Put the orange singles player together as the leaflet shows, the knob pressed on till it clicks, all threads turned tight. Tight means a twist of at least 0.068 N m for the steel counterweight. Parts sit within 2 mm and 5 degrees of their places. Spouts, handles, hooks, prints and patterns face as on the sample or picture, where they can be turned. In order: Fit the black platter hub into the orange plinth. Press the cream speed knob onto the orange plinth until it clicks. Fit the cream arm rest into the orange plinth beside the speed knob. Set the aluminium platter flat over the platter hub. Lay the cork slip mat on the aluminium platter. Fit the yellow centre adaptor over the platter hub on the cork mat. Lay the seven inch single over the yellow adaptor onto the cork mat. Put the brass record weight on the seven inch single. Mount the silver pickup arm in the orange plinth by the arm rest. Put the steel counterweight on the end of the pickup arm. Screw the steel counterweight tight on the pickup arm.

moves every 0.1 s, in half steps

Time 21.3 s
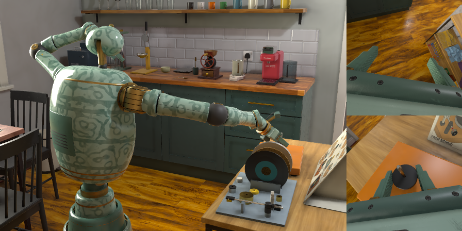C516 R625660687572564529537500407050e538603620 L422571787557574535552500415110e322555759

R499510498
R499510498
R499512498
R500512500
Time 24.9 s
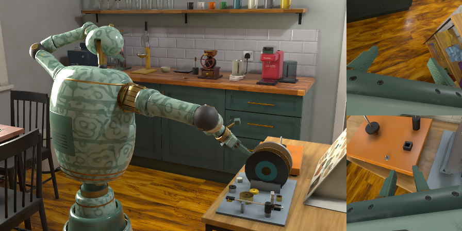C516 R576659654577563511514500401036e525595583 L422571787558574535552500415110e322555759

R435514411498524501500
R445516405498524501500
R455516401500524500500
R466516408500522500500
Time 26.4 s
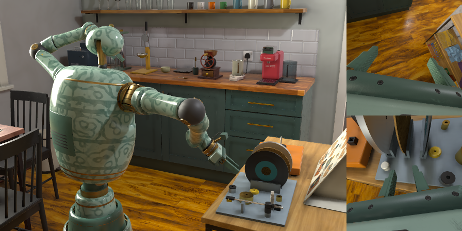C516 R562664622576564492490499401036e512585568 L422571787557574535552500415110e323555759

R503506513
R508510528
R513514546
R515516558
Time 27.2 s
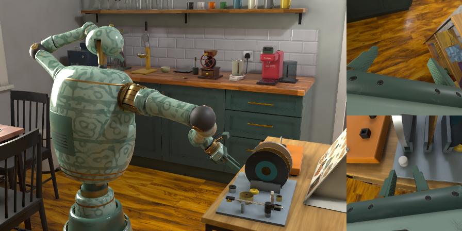C516 R565668636576564491490499401036e522595578 L422571787557574535552500415110e323555759

hold
R507504499
R514510498
R523514496
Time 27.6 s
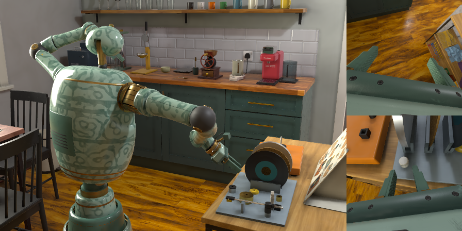C516 R566669636576564492490499401036e522595579 L422571787557574535552500415110e322555759

R530516495
R530514495
R527510495
R524508498
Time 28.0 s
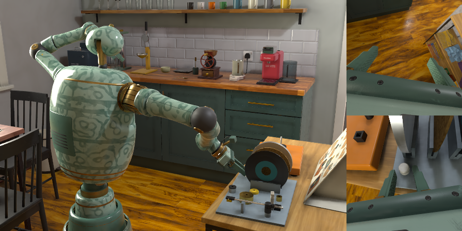C516 R573673635576564491490499401036e523596580 L422571787557574535552500415110e322555759

R521506497
R516504497
R512502498
hold
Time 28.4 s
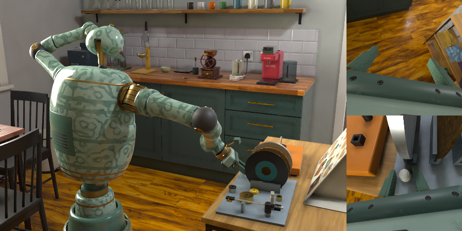C516 R577674635576564492490499401036e524597581 L422571787558574535552500415110e322555759

hold
R499498498502500499464
hold
hold
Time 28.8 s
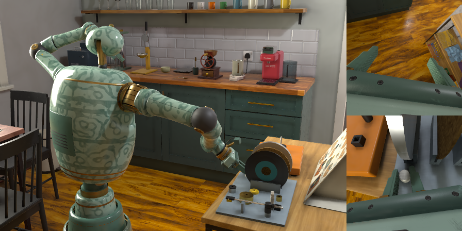C516 R577674635577564492490500401024e524596580 L422571787558574535552500415110e322555759

R500500500
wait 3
R497498500
R492494499
R486492502
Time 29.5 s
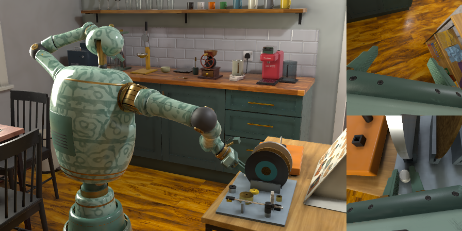C516 R576673635577564492490500400024e523596580 L422571787557574535552500415110e323555759

R477492504
R469492503
R464492504
R464490507
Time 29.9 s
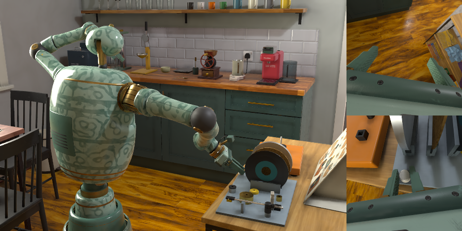C516 R569671636577564492490500400024e523596579 L422571787557574535552500415110e323555759

R475484516498496501500
R492476528498492501500
R515466545500486500500
R538460560502478499500
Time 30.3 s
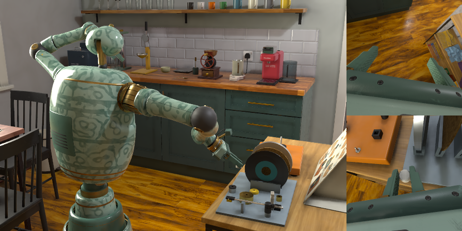C516 R569665643577564498498499400024e523596580 L422571787557574535552500415110e323555759

R557460570502472499500
R569464572500468500500
R579472572502466499500
R582482569502466499500
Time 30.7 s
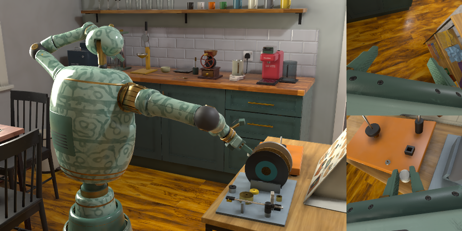C516 R585659659575564516522499402024e526596584 L422571787557574535552500415110e322555759

R575494560502472499500e520504533
R564502551503476500500
R547504536502482499500
R525506520500490500500
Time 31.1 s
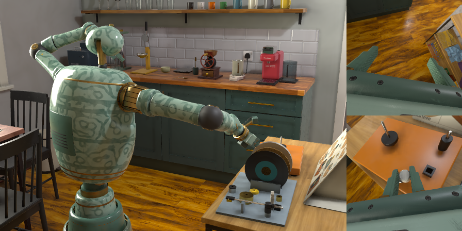C516 R597659669572564528537499407024e530598591 L422571787557574535552500415110e322555759

R511504509500496500500
R504500502
hold
hold
R492502506
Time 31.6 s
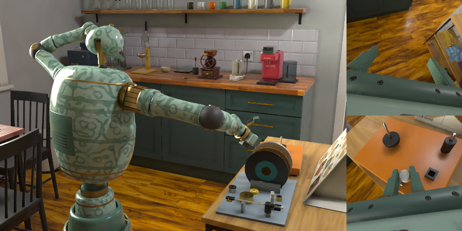C516 R598660670571564529538500407024e531598592 L422571787558574535552500415110e322555759

R488506513
R490506513
R494506508
R495504504
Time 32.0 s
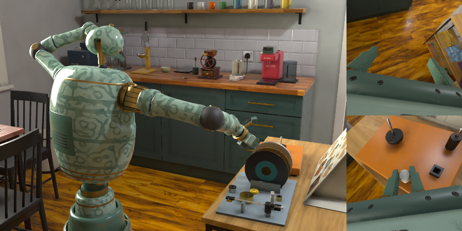C516 R596661672572564529538500407024e531599594 L422571787557574535552500415110e322555759

hold
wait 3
R500500500
R500502500
R500506500
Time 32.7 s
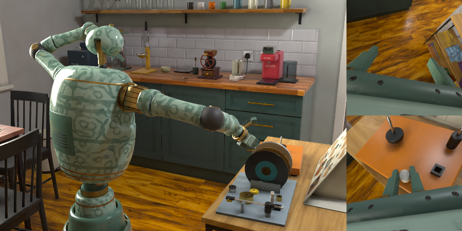C516 R596662673571564529538500407024e531599594 L422571787557574535552500415110e322555759

R499508498
R499510498
R500510500
R500510500
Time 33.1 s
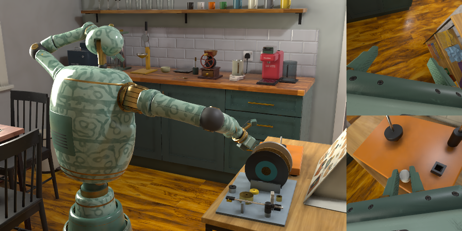C516 R596664673571564529538500407024e532600594 L422571787557574535552500415110e322555759

R500510500
R500510500
R500510500500500500500
R500500500
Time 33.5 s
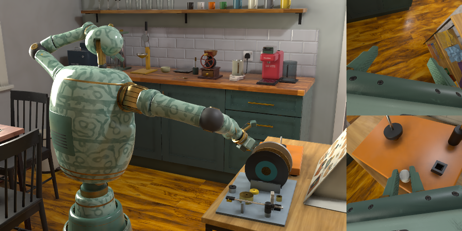C516 R596665673572563529538500407024e532601595 L422571787558574535552500415110e322555759

hold
hold
hold
hold
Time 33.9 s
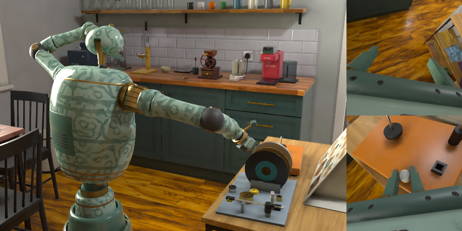C516 R596665673572564529538500407024e532601595 L422571787557574535552500415110e322555759

hold
R500502500
R500504500
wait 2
R500498500
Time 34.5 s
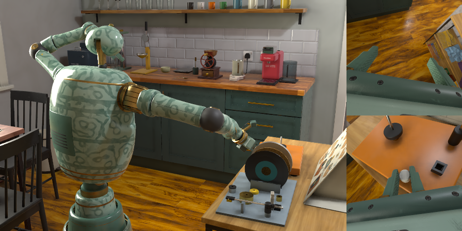C516 R596665673572563529538500407024e532601595 L422571787558574535552500415110e322555759

R500494500
R500492500
hold
hold
R499498498
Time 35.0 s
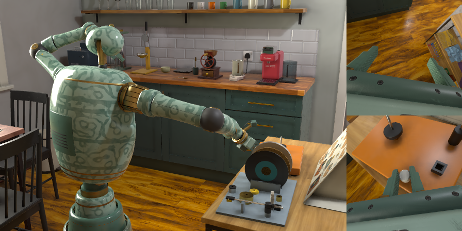C516 R596665673571564529538500407024e532600594 L422571787557574535552500415110e322555759

hold
hold
hold
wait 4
R500498500500500500512
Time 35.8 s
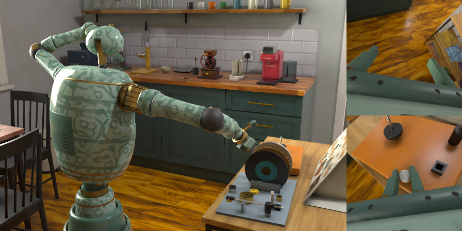C516 R596665673572564529538500407024e531601594 L422571787557574535552500415110e322555759

hold
R499500498
hold
R497498500
R497490500
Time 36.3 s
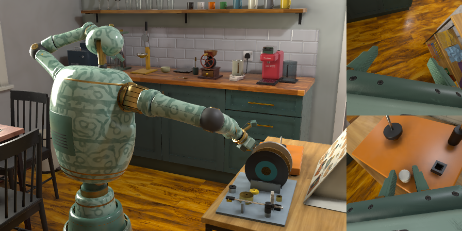C516 R596665673572564529538500407036e531600594 L422571787557574535552500415110e322555759

R495478497
R488464492
R483454483500502500500
R477442470500506500500
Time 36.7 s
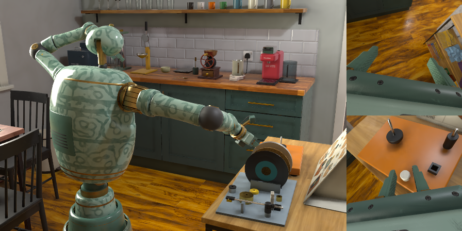C516 R594658671572564528537500407036e530598591 L422571787557574535552500415110e322555759

R472432458500508500500
R469426445500512500500
R467430431500514500500
R467436421500514500500
